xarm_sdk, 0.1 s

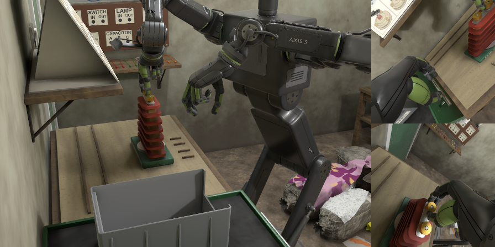R 458 -86 222, 0 -1 -100, -43 -90 1, 18, tips 14 32 124, 24 64 125, 6 66 125, -10 43 56, -22 41 51. L 475 217 254, 0 0 -100, -82 58 0, 35, tips 15 -22 125, 24 -72 125, 6 -72 125, -10 -40 66, -21 -39 60. Base. Camera 1092 956 630, -55 -73 -40, -80 61 -1
right.set_servo_cartesian([458.4, -86.5, 221.7, 179.4, -0.3, -25.4])
right.set_gripper_position(160)
right.move_thumb(13.9, 31.9, 123.7)
right.move_index(24.1, 64.3, 125.4)
right.move_middle(6.2, 65.6, 125.3)
right.move_ring(-9.9, 42.7, 55.7)
right.move_little(-21.8, 41.5, 51.0)
left.set_servo_cartesian([475.4, 216.7, 253.9, 179.8, -0.1, -125.1])
left.set_gripper_position(308)
left.move_thumb(14.9, -22.1, 124.8)
left.move_index(23.7, -71.9, 125.4)
left.move_middle(6.2, -71.8, 125.4)
left.move_ring(-9.8, -40.4, 66.0)
left.move_little(-21.0, -39.4, 59.6)
base.move(0.0, 0.0, 0.0)

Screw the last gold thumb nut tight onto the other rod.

right.set_servo_cartesian([457.9, -85.6, 223.6, 179.2, -0.3, -25.3])
right.set_gripper_position(29)
right.move_thumb(15.9, 42.9, 120.2)
right.move_index(22.6, 58.8, 123.4)
right.move_middle(6.1, 59.0, 122.8)
right.move_ring(-10.1, 42.6, 55.7)
right.move_little(-21.3, 41.1, 51.4)
left.set_servo_cartesian([475.3, 216.9, 253.8, 179.8, -0.1, -125.1])
left.set_gripper_position(307)
left.move_thumb(15.1, -22.1, 124.8)
left.move_index(23.7, -71.4, 125.1)
left.move_middle(6.0, -72.3, 125.0)
left.move_ring(-9.9, -40.8, 65.4)
left.move_little(-21.6, -39.5, 59.0)
base.move(-0.1, 0.1, 0.0)
